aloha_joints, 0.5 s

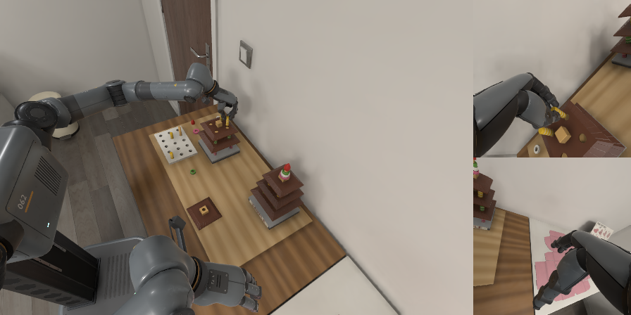R joints 62 96 -42 102 -100 76 -138, 562 -341 1094, 0 -1 -100, 96 -30 0, 96, tips 17 -13 122, 29 106 123, 6 107 125, -18 107 121. L joints 54 58 -35 91 52 -77 38, 707 294 1020, 2 1 -100, -100 -6 -2, 5, tips 16 -34 124, 24 -57 125, 6 -54 124, -13 -41 60. Torso joints 604. Base. Camera 530 -440 1664, 19 61 -77, 97 -24 5
[0.940, 1.004, -0.613, 1.584, 0.908, -1.351, 0.671, 0.05, 0.016, -0.034, 0.124, 0.024, -0.057, 0.125, 0.006, -0.054, 0.124, -0.013, -0.041, 0.060, 1.076, 1.675, -0.733, 1.777, -1.747, 1.333, -2.400, 1.00, 0.017, -0.013, 0.122, 0.029, 0.106, 0.123, 0.006, 0.107, 0.125, -0.018, 0.107, 0.121, 0.604, 0.000, 0.000, 0.000]

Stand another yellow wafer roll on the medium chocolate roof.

[0.928, 0.999, -0.616, 1.584, 0.893, -1.339, 0.682, 0.00, 0.017, -0.040, 0.123, 0.024, -0.053, 0.124, 0.006, -0.052, 0.123, -0.013, -0.041, 0.060, 1.075, 1.676, -0.733, 1.779, -1.747, 1.333, -2.399, 1.00, 0.017, -0.013, 0.122, 0.029, 0.106, 0.124, 0.006, 0.107, 0.125, -0.018, 0.107, 0.121, 0.604, 0.000, 0.000, 0.000]
